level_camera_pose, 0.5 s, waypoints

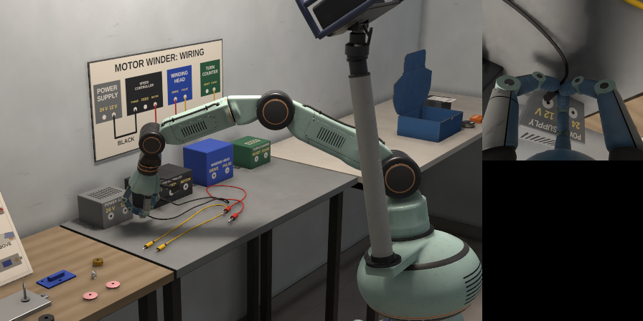R -295 781 1903, -20 97 17, -61 1 -79, 2, tips 0 -13 133, 1 3 132, -9 6 132. Base. Camera 1616, 0 31 95, 100 0 0
R426695726480597517439501421002t500500500i500500500m500500500 B500500500

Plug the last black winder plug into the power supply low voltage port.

R425696725480596517439501421000t500508495i492494493m508494494
